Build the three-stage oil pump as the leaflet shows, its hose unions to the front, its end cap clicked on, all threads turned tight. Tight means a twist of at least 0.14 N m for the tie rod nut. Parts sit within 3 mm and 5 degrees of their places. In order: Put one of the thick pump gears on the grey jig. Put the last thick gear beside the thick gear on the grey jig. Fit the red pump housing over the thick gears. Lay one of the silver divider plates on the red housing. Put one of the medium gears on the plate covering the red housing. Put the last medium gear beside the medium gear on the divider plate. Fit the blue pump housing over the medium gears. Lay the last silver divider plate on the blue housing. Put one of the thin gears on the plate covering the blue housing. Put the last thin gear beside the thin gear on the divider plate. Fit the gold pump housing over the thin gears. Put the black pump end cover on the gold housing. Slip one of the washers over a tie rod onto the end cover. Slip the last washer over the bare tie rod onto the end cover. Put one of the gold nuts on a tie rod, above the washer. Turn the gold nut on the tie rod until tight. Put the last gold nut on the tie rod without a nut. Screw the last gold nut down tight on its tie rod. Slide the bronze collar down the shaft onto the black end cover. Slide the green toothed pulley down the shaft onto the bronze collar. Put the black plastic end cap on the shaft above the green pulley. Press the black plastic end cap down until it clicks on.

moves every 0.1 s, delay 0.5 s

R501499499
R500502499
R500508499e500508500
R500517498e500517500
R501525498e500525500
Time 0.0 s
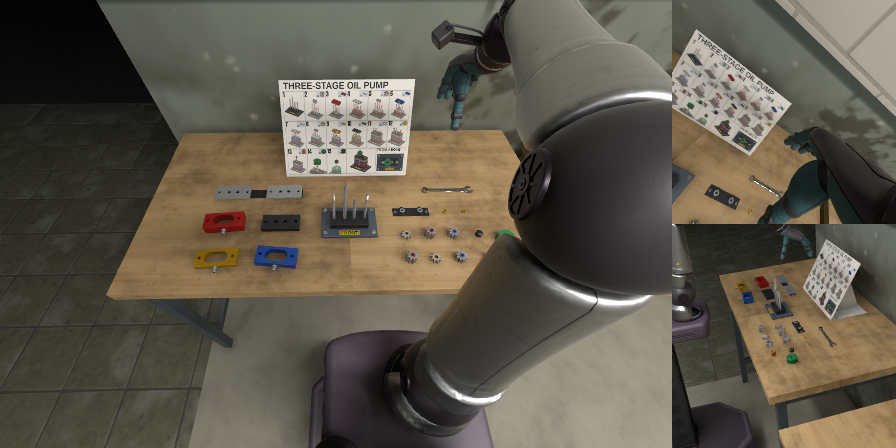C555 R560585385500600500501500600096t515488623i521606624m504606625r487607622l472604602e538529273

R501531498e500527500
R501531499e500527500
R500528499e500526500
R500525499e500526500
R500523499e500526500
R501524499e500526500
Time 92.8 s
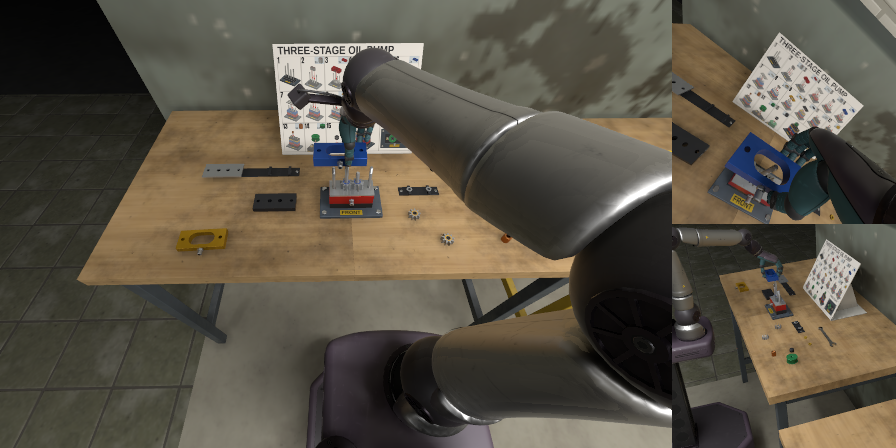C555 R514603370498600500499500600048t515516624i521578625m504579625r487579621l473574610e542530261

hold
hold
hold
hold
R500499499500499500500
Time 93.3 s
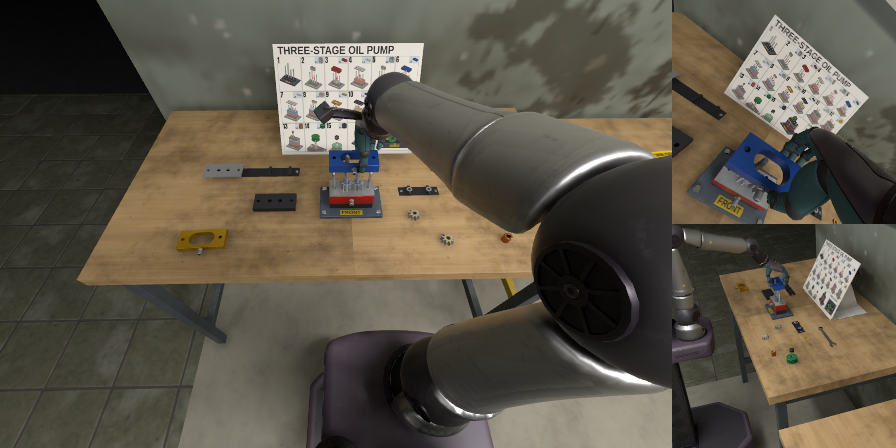C555 R518610373497600500499500600048t515516624i521578625m504579625r487579621l473574610e540530263

R500500498
R499501498
R500502498
R500503498
R501504499
R501504499
R501504499
R501503499
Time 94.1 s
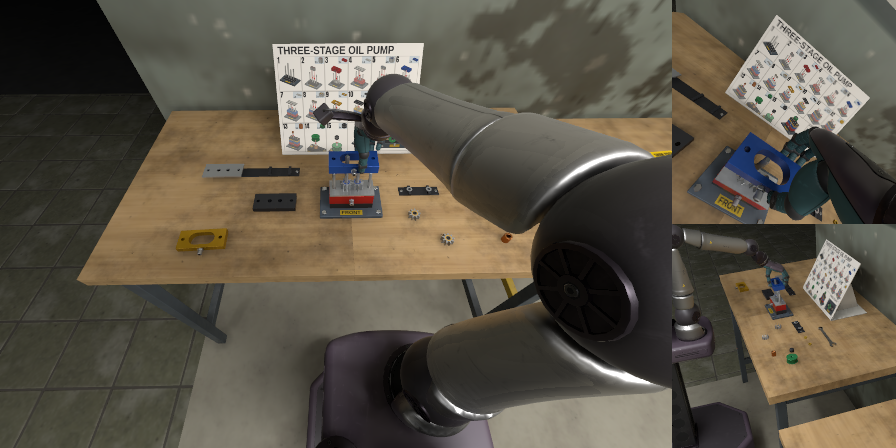C555 R518611373497600500498500600048t515516624i521578625m504579625r487579621l473574610e540530263

hold
R501500499
hold
hold
hold
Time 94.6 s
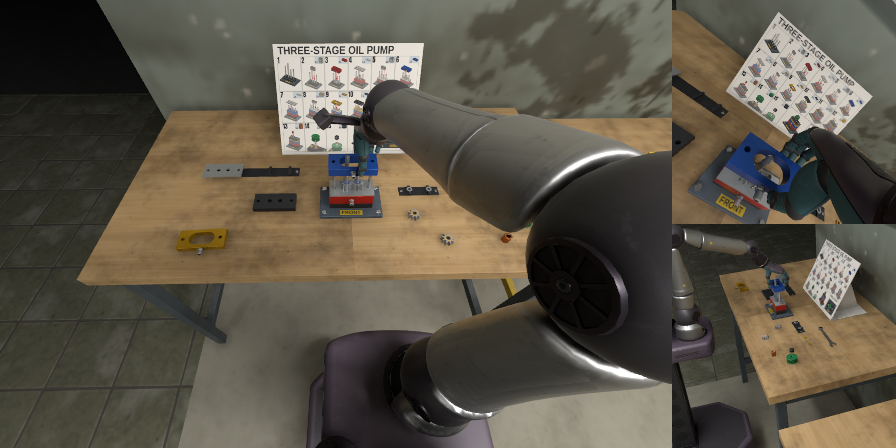C555 R518613373497600500498500600048t515516624i521578625m504579625r487579621l473574610e540530264

R501505499
R501512499
R501524499
R501531499
R501533499
R501528499
R500519499500500500500
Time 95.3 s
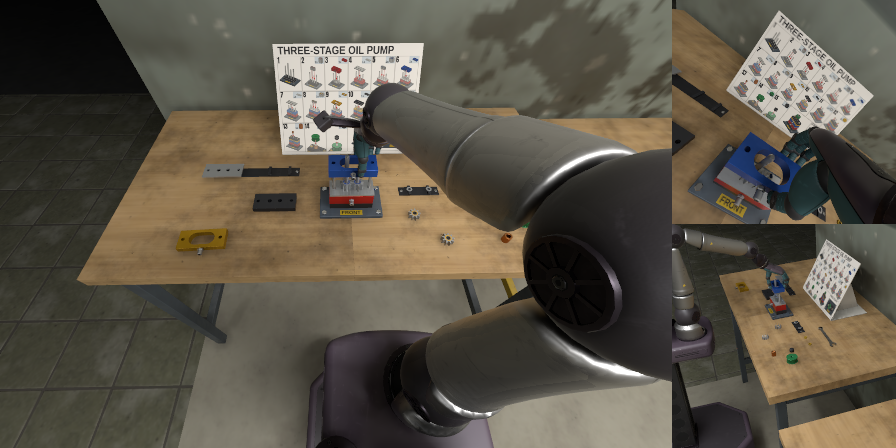C555 R518615373497600500498500600048t515516624i521578625m504579625r487579621l473574610e539530265

R501512499
R501505499
hold
hold
hold
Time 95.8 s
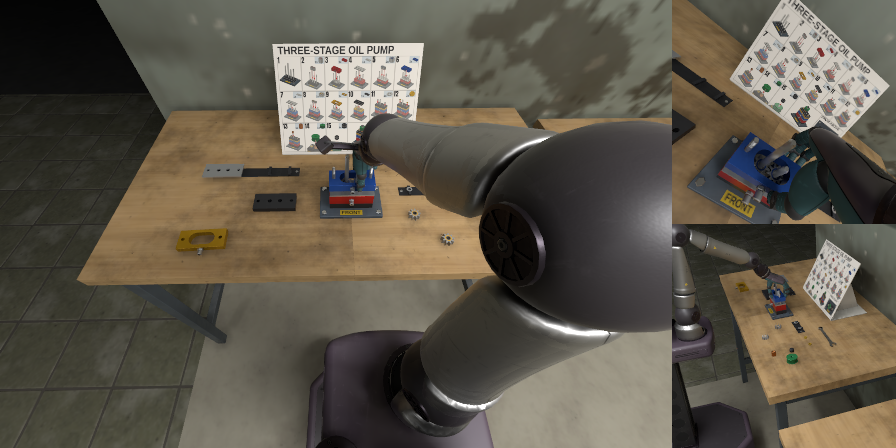C555 R518628372497600500498500600048t515516624i521578625m504579625r487579621l473574610e535531270

hold
R500499499t501526494i500486498m500491498r501497500
Rt500509499i500495500m500497500r500499500
Rt500499500i500501500m500501500r500501500l500501500
R501499499t500497500i500503500m500503500r500503500l500504500
Rt500496500i500505500m500505500r500505500l500506500
Rt500488499i500512499m500512499r500511500l500512500
Rt500491500i500508500m500507500r500507500l500510500
Rt500495500i500503500
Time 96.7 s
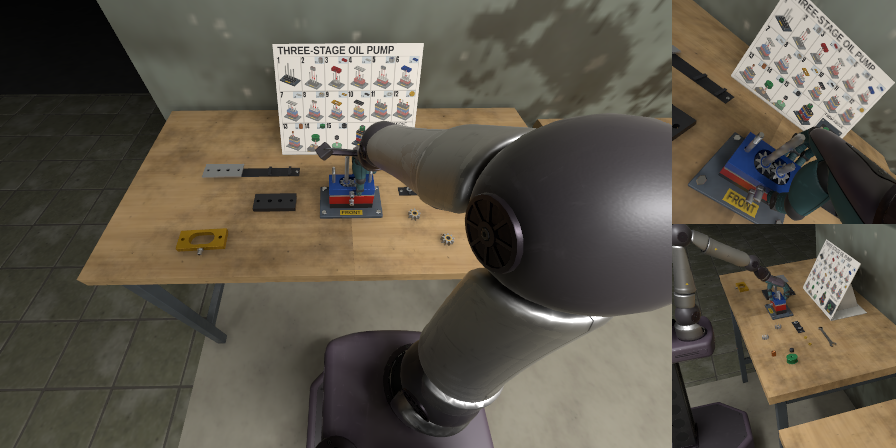C555 R518630373497600500498500600050t515514624i521579626m504579626r487580621l473574610e534531271

Rm500499500l500504499
Rt500502500
R501499499
hold
R501497499
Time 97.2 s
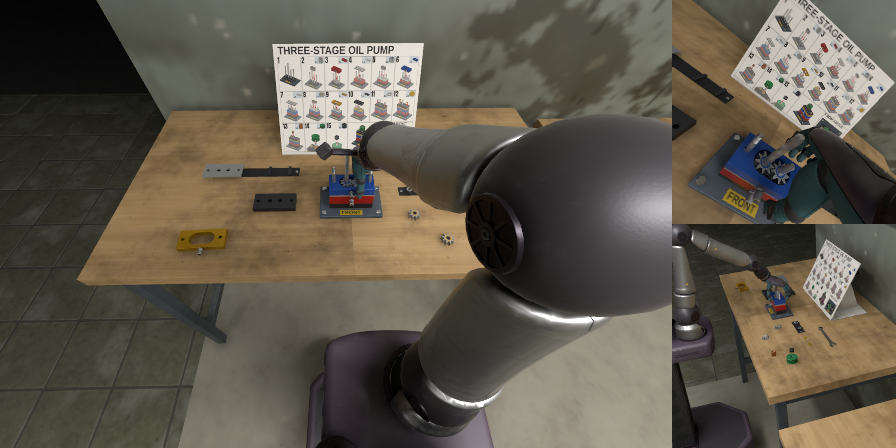C555 R518630373497600500498500600070t515503624i521589625m504589626r488589621l473588610e535531271

R501485499
R501471499
R501453499
R500442499
R494438501
R484442504
R467461510
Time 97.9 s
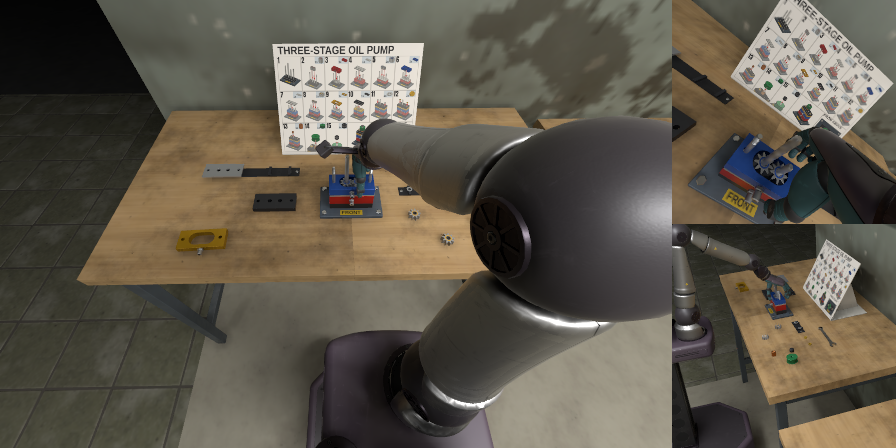C555 R518626372497600500498500600068t515505624i521588625m504588625r488589621l473590609e536531269

R451479515
R440495518e470504526
R437501519e465506527
R437505518501500501500e462508527
R438508518
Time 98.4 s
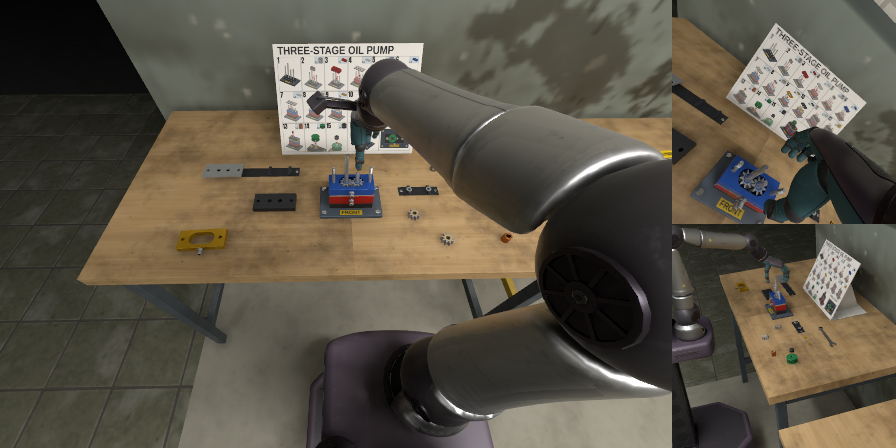C555 R513602374497600500498500600068t515505624i521588625m504588625r488589621l473590609e540530263

R439513518
R439518518
R441521518
R441523517501500501500
R442523517
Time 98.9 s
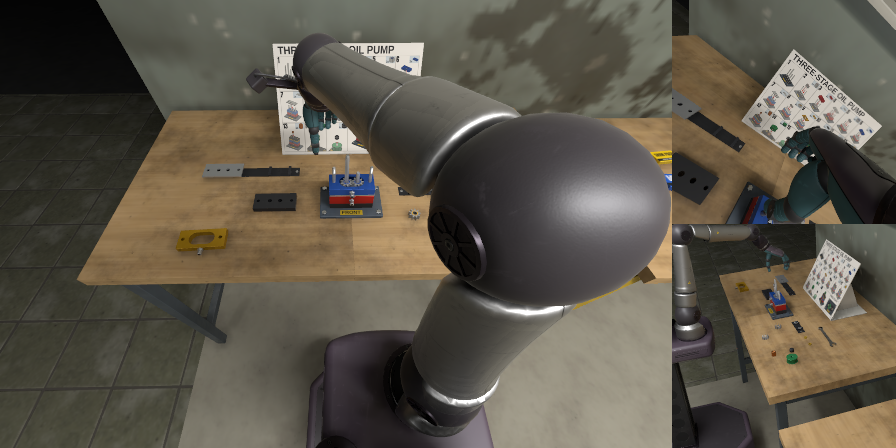C555 R487602382497600500498500600068t515505624i521588625m504588625r488589621l473590609e526533275

R442523517
R441523517
R441524517501500502500
R441524517
R443524517
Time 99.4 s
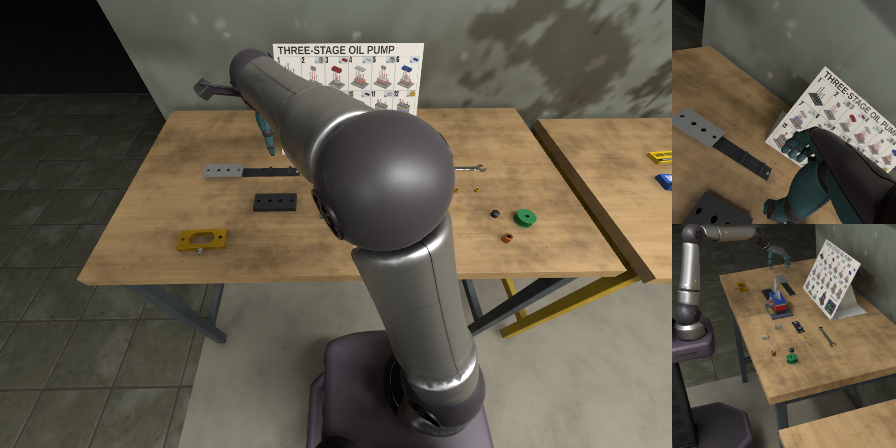C555 R458612391497600501498499600068t515505624i521588625m504588625r488589621l473590609e509541287

R447529516
R454534513
R470532508
R486525504
R497513500
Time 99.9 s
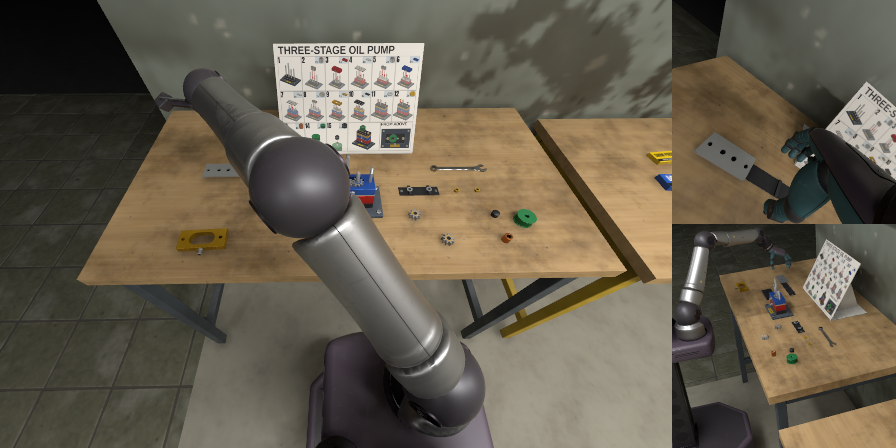C555 R434622398495600501498499600068t515505624i521588625m504588625r488589621l473590609e492557299

R501505499
hold
hold
hold
hold
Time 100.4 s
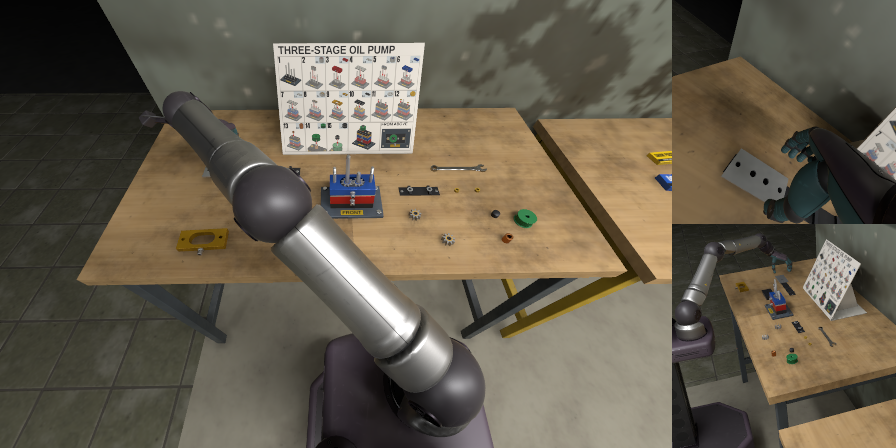C555 R422634402495600501498499600068t515505624i521588625m504588625r488589621l473590609e484571305

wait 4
R501498498
hold
hold
hold
R499506499
R496514499
R495525499
R496530499
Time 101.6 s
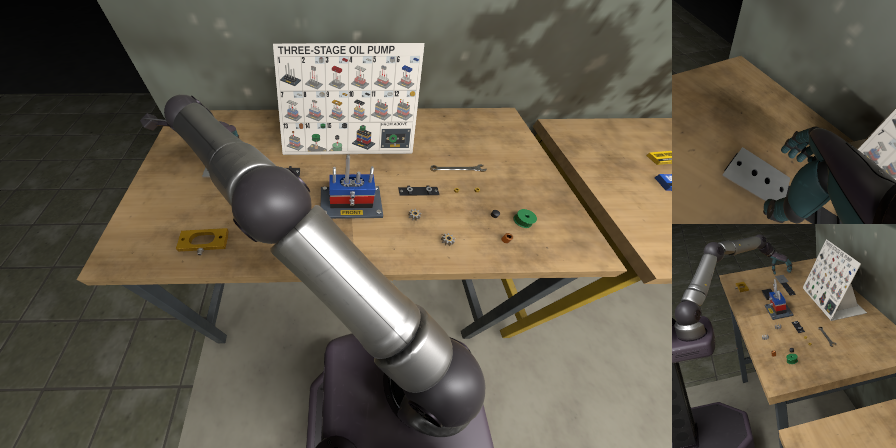C555 R422634402495600501498499600068t515505624i521588625m504588625r488589621l473590609e484571305

R498528499
R500520498
R501510499
hold
R501500499
hold
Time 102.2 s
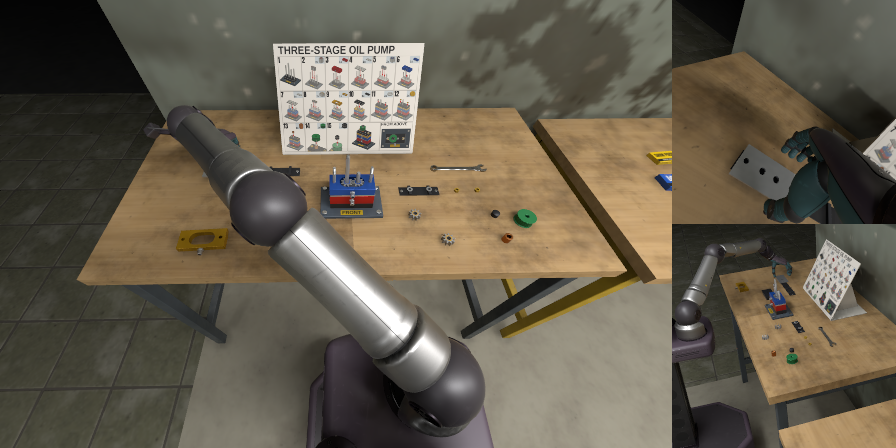C555 R420643402495600501498499600068t515505624i521588625m504588625r488589621l473590609e481575306

hold
Rt500512500i500489500m500488500r500488500l500489500
hold
Rt500512500i500489500m500488500r500488500l500490500
Rt500503500i501500500m500501500r500497500l500498500
Rt501520497i500493499m500498499r500498500
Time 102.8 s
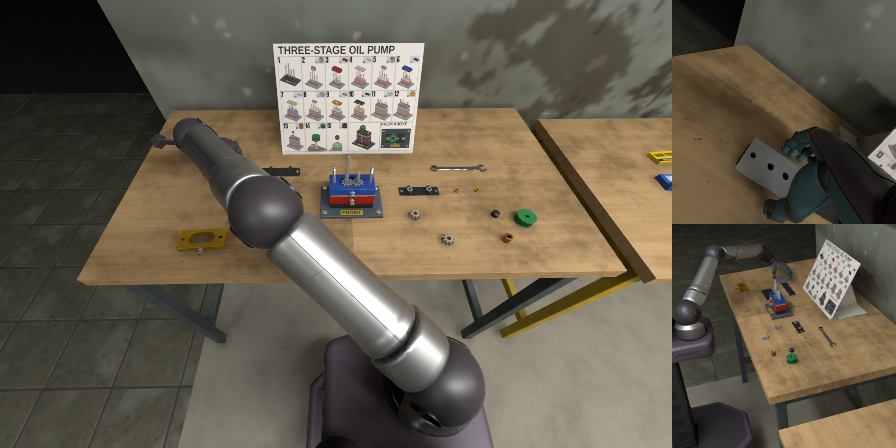C555 R420647402495600501498499600068t515505624i521588625m504588625r488589621l473590609e481576306

Rt503537490i500484497m500493498r500496499
Rt504543486i499478495m500489497r500494499
Rm500488497
Rt503543484i499473493m501484496l500495500
Rt502542485i500473494
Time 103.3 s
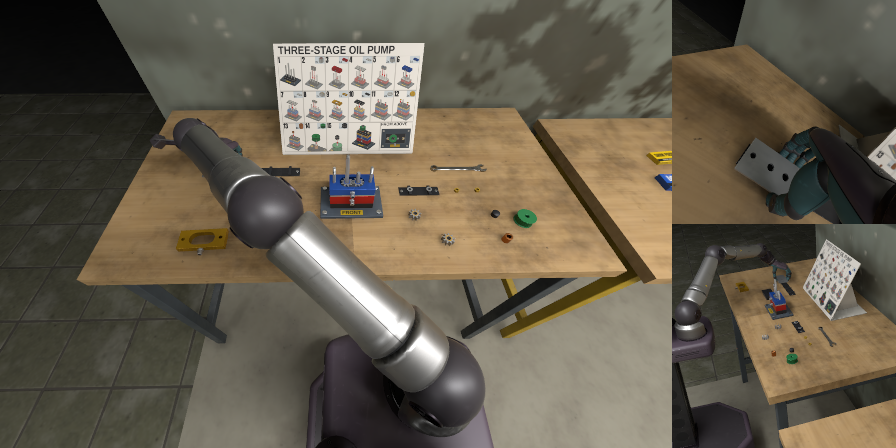C555 R420647402495600501498499600051t515513625i521579626m504579626r487578622l473578609e481576306

Rt501539487i500475495m501485497r501494499
Rt500536489i501478496m500487497
Rt499532491i500481496m500488497r501495499
Rt498528493i500483497m500490498r501496500
R501496499t498523495i500486498m501491498r500497500
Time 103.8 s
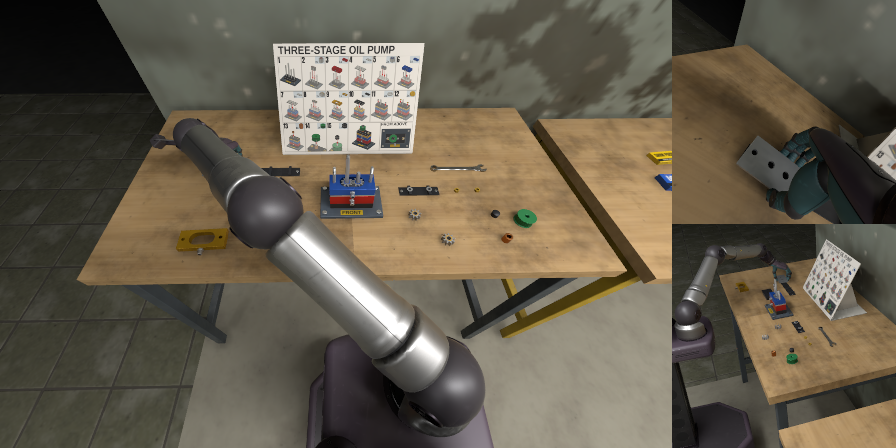C555 R420647402495600501498499600047t517517624i520580625m504579625r487578622l473576609e481576306

R501490499t498522495
R502480499m501492498
R503469499t500525495i500486498m500491498
R512460496t501531492i499483497m500489498r501495499
R526455491500500501500t502536490i499480496m500488497
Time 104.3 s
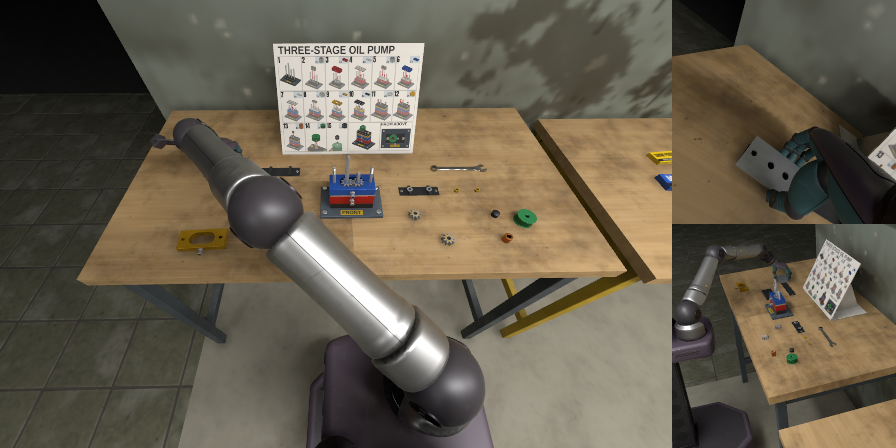C555 R420647402495600501498499600048t516516624i521579625m504579625r488578622l473574609e481576306

R541456486t502537489
R552461483
R557467482t502536490
R559470481
R560470481t502533491i500482496m500489497
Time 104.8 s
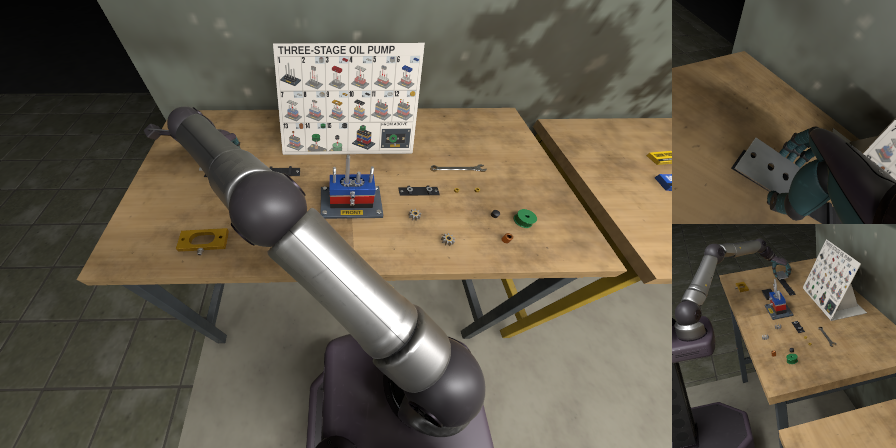C555 R422637402495600501498498600048t514515624i521578625m504578625r488578622l473574609e484569304

R560470481t502531492i500483497m500490498
R560470481500500500500t501530493i500484497r500496499
R560470481t501529493i499485497m501491498
R560471481t501528494i499485498
R560472481r500497500
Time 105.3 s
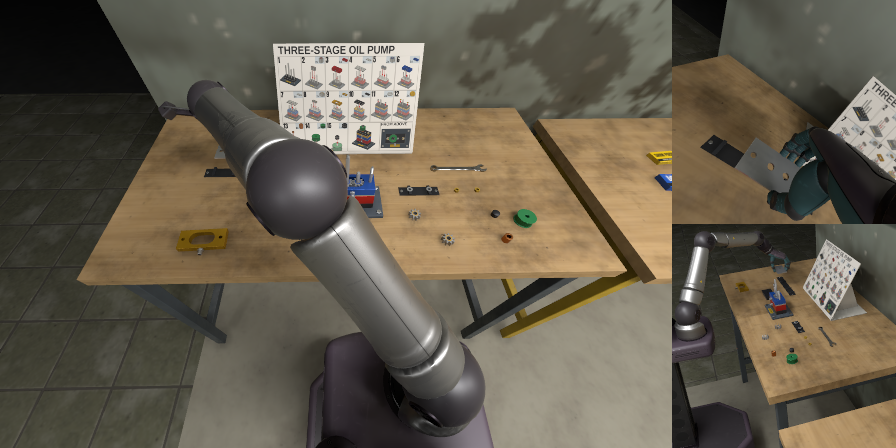C555 R444622395494600502498498600048t514515624i521578625m504578625r488578622l473574609e500548292

R562476480m500491498
R563482480
R565489479
R565496479t502529493
R565500479t502530493i500484497m500490498r500496499
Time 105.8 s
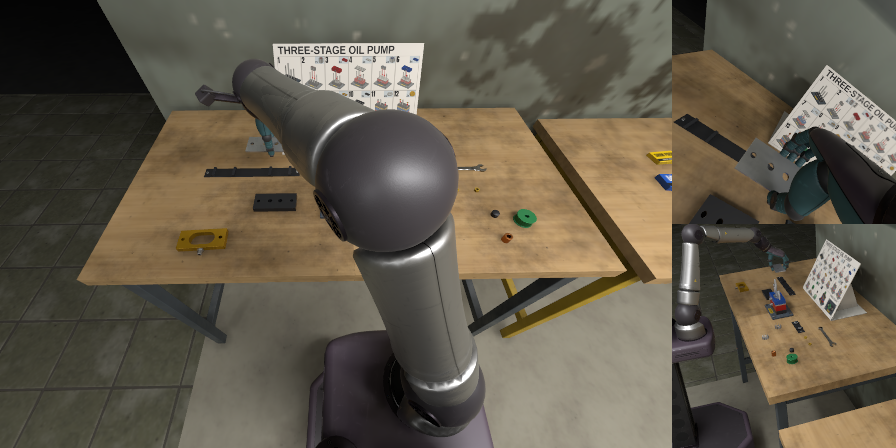C555 R472608386494600502498498600048t514515624i520578626m504578625r488578621l473574609e518536281

R565501479t502531493i500483497
R556501482t502532492
R540500487
R521500493
R508499497500500500500
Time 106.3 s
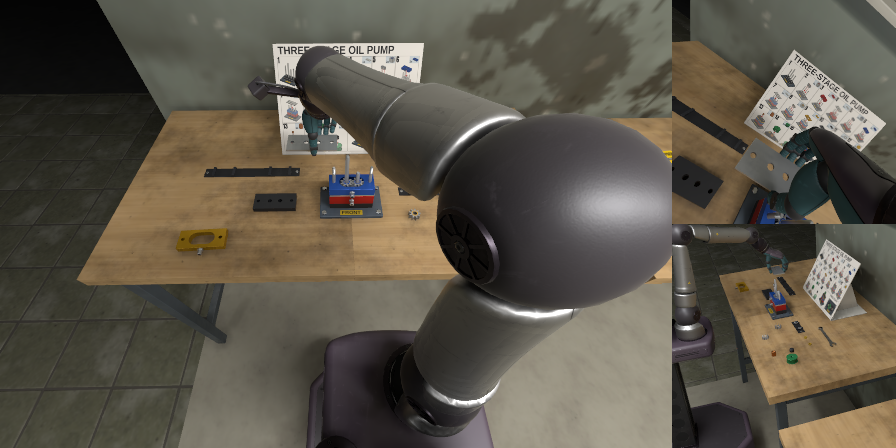C555 R496604378494600502498498600048t515515624i520578626m504578625r487578622l473574609e535531268

hold
R501499499
hold
hold
hold
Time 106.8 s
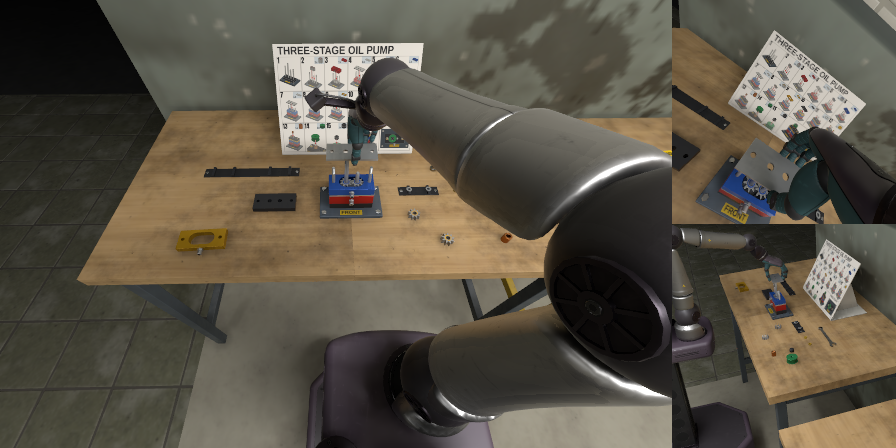C555 R514605373494600502498498600048t515515624i521578626m504578625r487578621l473574609e542530261

hold
R501499499499499501500
R502500500498497502500
R502501500497497502500
R502503500
R501504499
R501505499t501531493
R501505499
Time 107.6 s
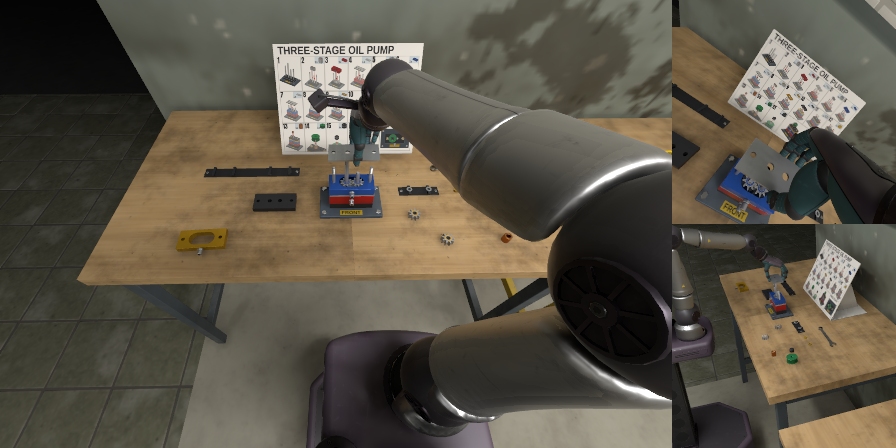C555 R515605373493600500497499600048t515515624i521578626m504578625r487578621l473574609e542530262

R501505499
R501503499
hold
Rt501530493i500484497r501497500
hold
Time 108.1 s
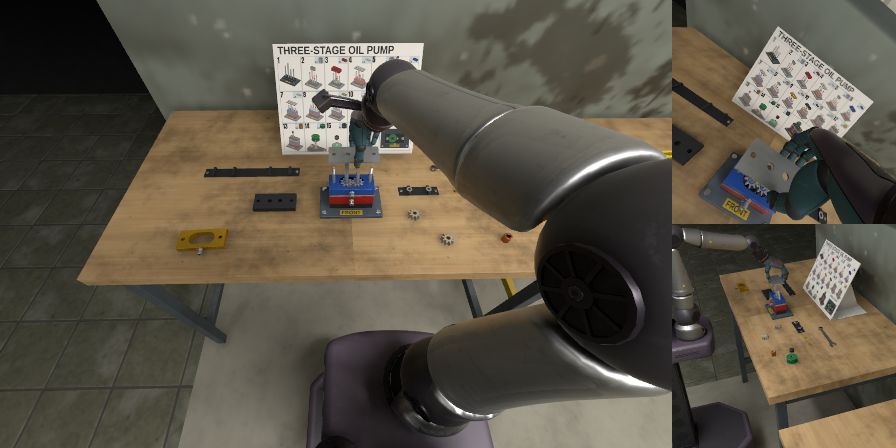C555 R515607373492600498495501600048t515515624i521578626m504578625r487578621l473574609e541530263

hold
R501503499
R501507499
R501512499
R501513499
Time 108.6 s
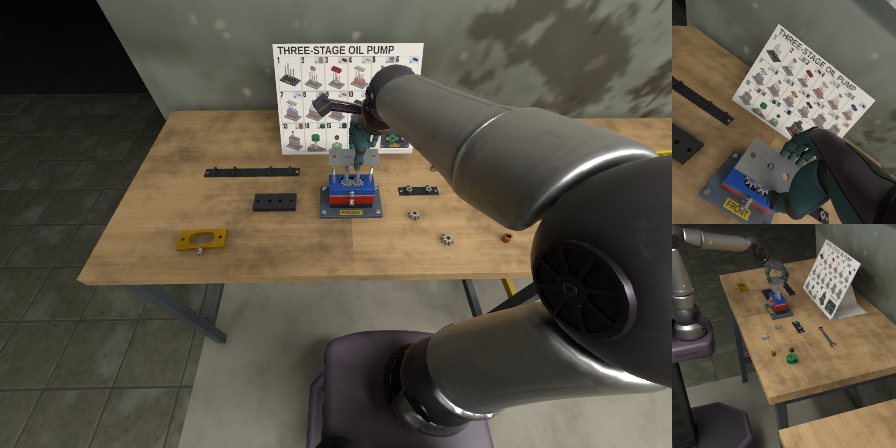C555 R515608373492600498495501600048t515515625i521578626m504578626r488579621l473574609e540530263

R501511499
R501507499
R501503499
hold
hold
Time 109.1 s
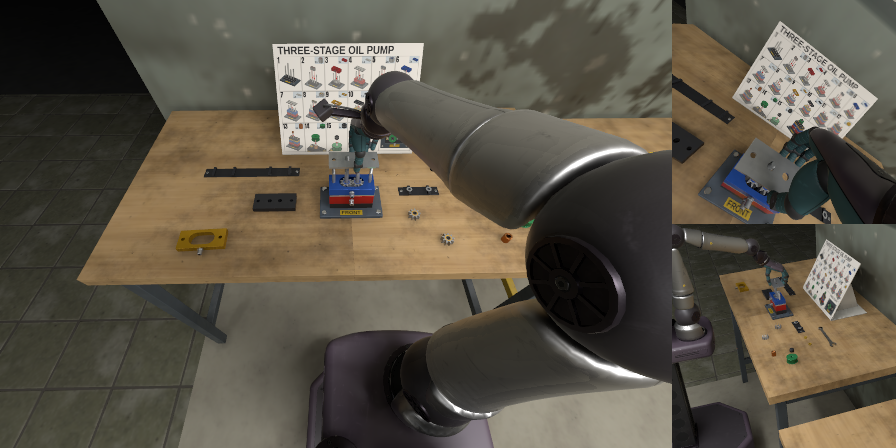C555 R515612373492600498495501600048t515515625i521578626m504578626r488579621l473574609e540530264

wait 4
R500499499
R500500499
R500502499
R500504499
R501505499
R501506499
R501506499
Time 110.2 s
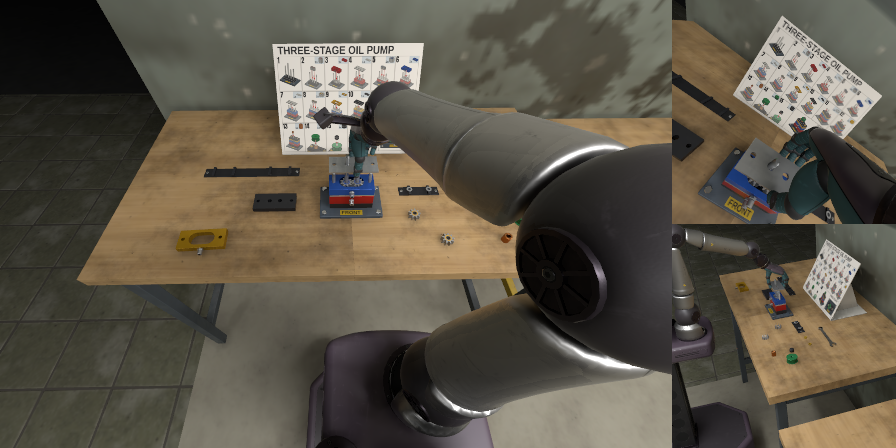C555 R515614373492600498496501600048t515515625i521578626m504578626r488579621l473574609e539530265

R501506499
R501505499
R501506499
R501506499
R501506499
